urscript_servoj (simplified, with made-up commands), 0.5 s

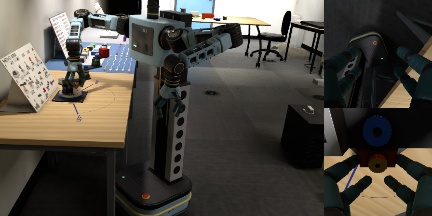R joints 101 61 -119 121 -92 67 46, 393 -212 84, -1 8 -100, -98 -22 -1, 49, tips 18 -33 131, 19 32 131, -19 18 129, -19 -18 129. L joints 53 114 -69 122 -74 73 -14, 283 440 135, -6 -16 -98, 94 -35 0, 54, tips 19 35 131, 19 -35 131, -19 -35 131, -19 35 131. Torso joints 699. Base. Camera 1132 1425 674, -59 -72 -37, -78 62 6
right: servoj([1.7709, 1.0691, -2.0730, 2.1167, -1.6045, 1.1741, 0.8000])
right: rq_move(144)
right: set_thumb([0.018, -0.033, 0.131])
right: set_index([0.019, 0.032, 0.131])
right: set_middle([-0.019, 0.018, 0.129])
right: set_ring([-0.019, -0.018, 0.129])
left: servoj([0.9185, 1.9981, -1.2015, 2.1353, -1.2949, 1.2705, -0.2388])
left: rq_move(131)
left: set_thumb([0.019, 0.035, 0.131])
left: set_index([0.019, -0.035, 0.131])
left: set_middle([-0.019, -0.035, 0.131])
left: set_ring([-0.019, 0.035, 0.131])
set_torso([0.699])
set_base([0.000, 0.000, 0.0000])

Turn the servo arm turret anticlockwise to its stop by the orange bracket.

right: servoj([1.7937, 1.1200, -2.1100, 2.1772, -1.6102, 1.1956, 0.4243])
right: rq_move(177)
right: set_thumb([0.018, -0.022, 0.129])
right: set_index([0.020, 0.021, 0.129])
right: set_middle([-0.019, 0.021, 0.130])
right: set_ring([-0.019, -0.021, 0.130])
left: servoj([0.9167, 1.9968, -1.2050, 2.1352, -1.2978, 1.2656, -0.2386])
left: set_index([0.019, -0.035, 0.132])
left: set_middle([-0.019, -0.035, 0.132])
set_torso([0.701])
set_base([0.000, 0.000, 0.0002])
